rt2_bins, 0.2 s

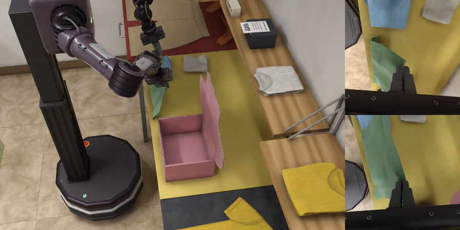R 416 -106 204, 34 37 -87, 94 -19 29, 2. L 415 103 213, 31 -25 -92, 95 3 32, 2. Base. Camera 287 -1337 1397, 8 66 -75, 99 -14 -1

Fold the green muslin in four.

0 151 128 114 124 128 127 255 151 128 114 132 128 127 254 128 128 128
